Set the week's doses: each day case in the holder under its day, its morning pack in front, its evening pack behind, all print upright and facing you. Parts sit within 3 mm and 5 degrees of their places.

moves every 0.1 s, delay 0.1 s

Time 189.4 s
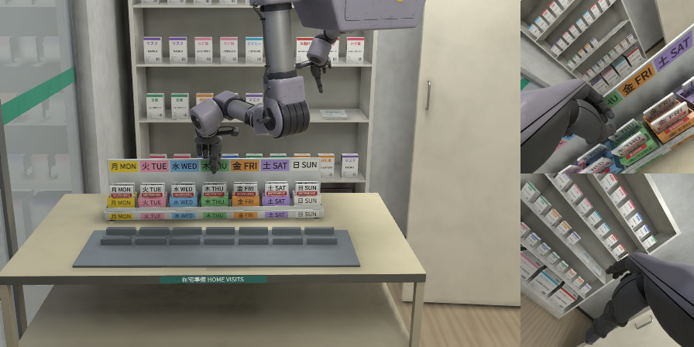C517 R558597864521589541494459591096t515488623i526605624m505606625r484606622l460602603e578521757 L466636706498599510499510401009t515465624i522440625m505441625r489460566l473463559e515578615

L501465469506500499500
L500460464507500499500i500496500
L501459464507500499500i500498500
L502463469506501499500
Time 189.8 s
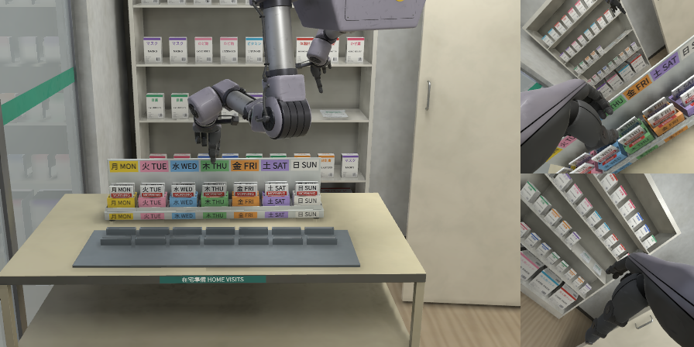C517 R558597864521589541494459591096t515488623i526605624m505606625r484606622l460602603e578521757 L466622694499598518499518402028t515475624i522432625m505431625r489460566l473462560e513575598

L501473478504501499500
L501484488
L501493495501500499500
L500499499
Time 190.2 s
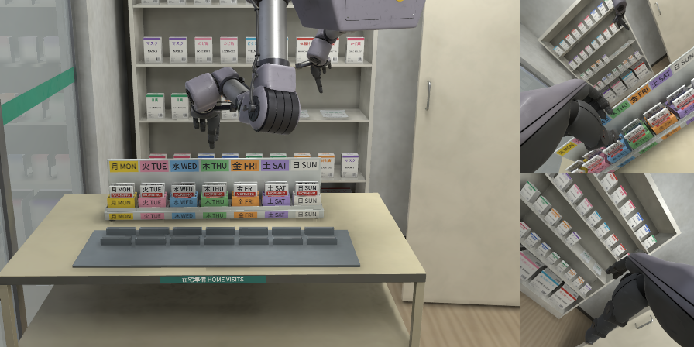C517 R557597864521589541494459591096t515488623i526605624m505606625r484606622l460602603e578521757 L467610684499597524499524403029t515475624i522431625m505431625r489460566l473462560e506567580

hold
hold
hold
L500500500
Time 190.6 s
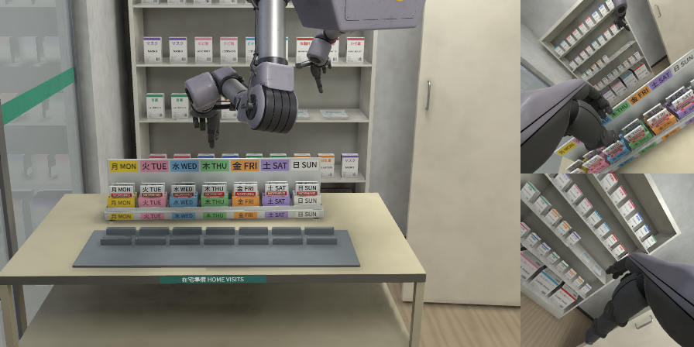C517 R558597864521589541494459591096t515488623i526605624m505606625r484606622l460602603e578521757 L467609684500597524499524403029t515475624i522431625m505431625r489460566l473462560e505567579

hold
hold
hold
hold
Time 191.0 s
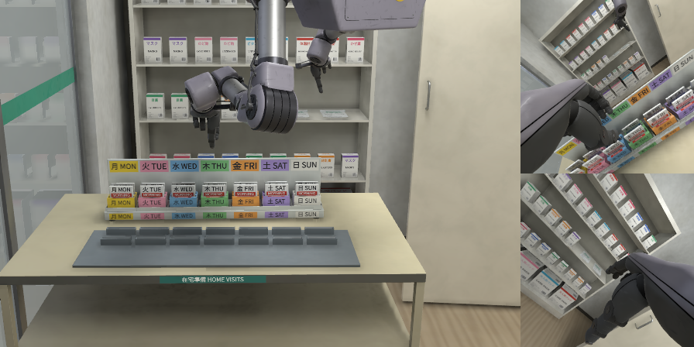C517 R558597864521589541494459591096t515488623i526605624m505606625r484606622l460602603e578521757 L467609684500597524499524403029t515475624i522431625m505431625r489460566l473462560e505567579

hold
hold
hold
hold
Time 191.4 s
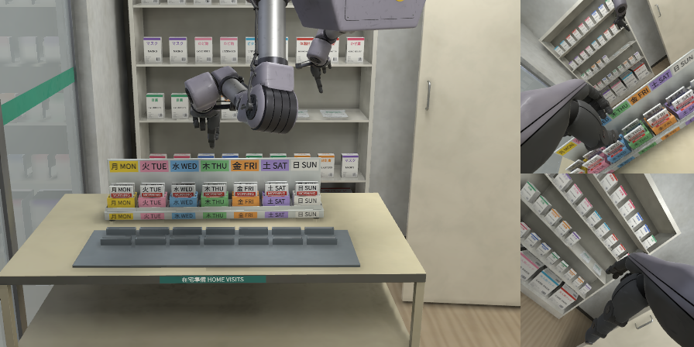C517 R558597864521589541494459591096t515488623i526605624m505606625r484606622l460602603e578521757 L467609684500597524499524403029t515475624i522431625m505431625r489460566l473462560e505567579

done
